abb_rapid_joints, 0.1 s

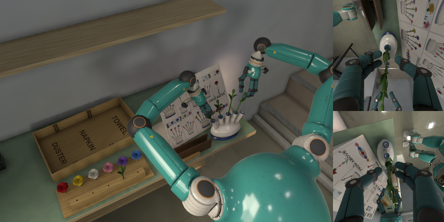R joints 148 81 -102 94 -49 90 45, 490 -228 255, -8 25 -96, -99 5 10, 28, tips 0 -23 146, 12 22 147, -12 22 147. L joints 126 51 -74 91 -62 74 64, 503 -36 200, -7 -44 -90, 100 -8 -3, 28, tips 0 23 146, 12 -22 147, -12 -22 147. Torso joints 376. Base. Camera -321 531 1159, 66 -29 -70, -41 -91 -1
T_ROB_R: MoveAbsJ [148.0,81.3,-102.1,93.5,-48.7,90.2,44.6], vmax, fine, tool0;
T_ROB_R: g_MoveTo 28.0;
T_ROB_R: Set_thumb [0.0,-22.8,145.8];
T_ROB_R: Set_index [11.5,22.3,146.7];
T_ROB_R: Set_middle [-11.5,22.3,146.7];
T_ROB_L: MoveAbsJ [125.7,51.0,-73.7,90.6,-62.1,74.1,63.5], vmax, fine, tool0;
T_ROB_L: g_MoveTo 27.8;
T_ROB_L: Set_thumb [0.0,22.9,145.7];
T_ROB_L: Set_index [11.5,-22.1,146.6];
T_ROB_L: Set_middle [-11.5,-22.1,146.7];
Set_torso [376.1];
Set_base [0.0,0.0,0.0];

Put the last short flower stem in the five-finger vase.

T_ROB_R: MoveAbsJ [148.2,81.2,-101.9,93.0,-48.6,90.8,44.5], vmax, fine, tool0;
T_ROB_R: Set_thumb [0.0,-23.8,145.8];
T_ROB_R: Set_index [11.5,23.1,146.7];
T_ROB_R: Set_middle [-11.5,22.5,147.0];
T_ROB_L: MoveAbsJ [125.9,51.3,-73.5,90.6,-61.8,74.5,63.4], vmax, fine, tool0;
T_ROB_L: g_MoveTo 30.0;
T_ROB_L: Set_thumb [0.0,26.9,145.7];
T_ROB_L: Set_index [11.5,-26.0,146.7];
T_ROB_L: Set_middle [-11.5,-26.0,146.8];
Set_base [0.0,0.1,0.0];
